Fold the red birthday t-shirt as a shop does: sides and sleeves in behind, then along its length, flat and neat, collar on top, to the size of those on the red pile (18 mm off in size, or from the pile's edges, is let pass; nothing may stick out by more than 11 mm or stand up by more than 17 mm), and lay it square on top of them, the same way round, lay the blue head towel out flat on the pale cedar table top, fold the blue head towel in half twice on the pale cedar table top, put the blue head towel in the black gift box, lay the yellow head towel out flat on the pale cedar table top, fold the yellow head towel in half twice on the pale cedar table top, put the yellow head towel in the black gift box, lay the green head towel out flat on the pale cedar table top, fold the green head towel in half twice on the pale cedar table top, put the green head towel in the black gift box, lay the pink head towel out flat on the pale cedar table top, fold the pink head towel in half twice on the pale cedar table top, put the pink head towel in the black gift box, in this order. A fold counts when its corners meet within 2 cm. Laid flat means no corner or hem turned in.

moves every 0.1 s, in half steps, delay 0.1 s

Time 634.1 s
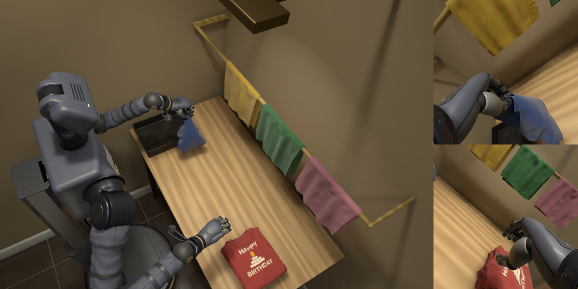C555 R514817368537587534564450558044t515517624i521576625m504576625r487576622l472579610e426777281 L480794497523596512415526455001t517459623i522443626m504443625r488448622l473446609e378794483

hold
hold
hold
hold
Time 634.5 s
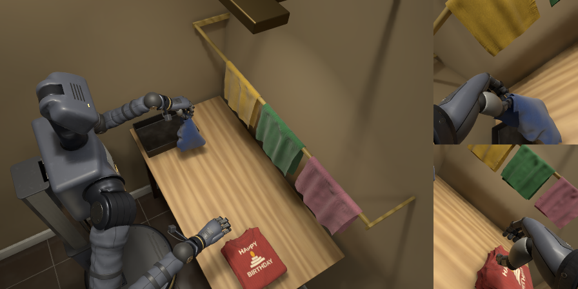C555 R514817368537587534564450558044t515517624i521576625m504576625r487576622l472579610e426777281 L480794497523596512415526455001t517459623i522443626m504443625r488448622l473446609e378794483

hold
L499498506
L500498513
L501498522
L501496531
L500496538
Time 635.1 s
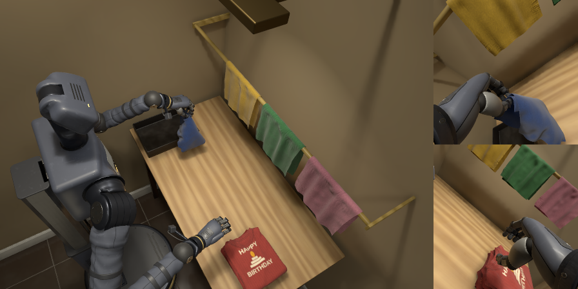C555 R514817368537587534564450558044t515517624i521576625m504576625r487576622l472579610e426777281 L480793500523596512415526455001t517459623i522443626m504443625r488448622l473446609e378793485

L502496543
L503496546501500498500
L504496544
L504496544501498498500
